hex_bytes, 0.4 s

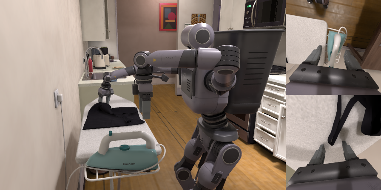R -292 463 1566, -20 96 19, -69 0 -73, 56. L 3 287 833, 1 100 -1, 16 -1 -99, 72. Camera 1364, 0 25 97, 100 1 0

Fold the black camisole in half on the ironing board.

84680984280080080066E8008008008008008003AE
